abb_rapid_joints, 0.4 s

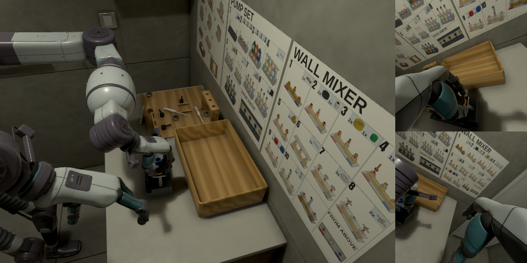R joints 62 61 -17 125 61 -99 38, 614 -356 1209, 0 0 -100, 100 0 0, 119, tips 21 -14 152, 30 130 154, 6 130 154. L joints 105 14 -95 97 54 -102 117, 707 -101 1029, -2 -2 -100, -82 -57 2, 23, tips 22 -36 153, 34 -81 154, 9 -79 155. Torso joints 514. Camera 764 -637 1711, 10 72 -69, 99 -11 2
T_ROB_R: MoveAbsJ [61.6,60.5,-16.8,124.7,60.5,-99.0,38.3], vmax, fine, tool0;
T_ROB_R: g_MoveTo 119.0;
T_ROB_R: Set_thumb [21.3,-13.7,151.9];
T_ROB_R: Set_index [29.9,129.7,153.6];
T_ROB_R: Set_middle [5.8,130.3,154.5];
T_ROB_L: MoveAbsJ [104.9,13.5,-94.6,96.8,54.5,-101.7,116.7], vmax, fine, tool0;
T_ROB_L: g_MoveTo 23.1;
T_ROB_L: Set_thumb [21.7,-36.4,153.1];
T_ROB_L: Set_index [33.9,-81.1,154.4];
T_ROB_L: Set_middle [9.5,-78.6,154.9];
Set_torso [513.7];

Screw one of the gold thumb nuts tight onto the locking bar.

T_ROB_R: MoveAbsJ [60.9,60.7,-16.6,124.5,60.6,-98.5,38.1], vmax, fine, tool0;
T_ROB_R: Set_thumb [21.2,-13.5,151.9];
T_ROB_R: Set_index [30.0,129.5,153.6];
T_ROB_R: Set_middle [5.7,130.2,154.5];
T_ROB_L: MoveAbsJ [105.9,24.2,-96.4,104.4,51.4,-71.4,75.7], vmax, fine, tool0;
T_ROB_L: g_MoveTo 18.8;
T_ROB_L: Set_thumb [21.6,-37.6,152.6];
T_ROB_L: Set_index [33.8,-74.8,154.5];
T_ROB_L: Set_middle [9.4,-76.8,154.0];
Set_torso [514.9];
